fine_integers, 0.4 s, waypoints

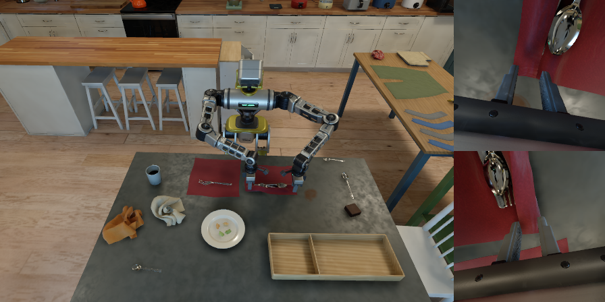R 463 28 35, 5 0 -100, 100 1 5, 25. L 462 278 36, 0 0 -100, -100 -1 0, 32. Base. Camera 1450 -19 1210, -73 -6 -68, -7 100 -1
46307,2803,3485,21899,22012,625,2492,46201,27798,3605,-22323,22078,-73,3227,0,0,0

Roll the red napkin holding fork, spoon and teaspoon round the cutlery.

46123,2589,2285,21877,22006,641,2192,45788,27967,2405,-22168,22108,-6,3227,1,-6,-3
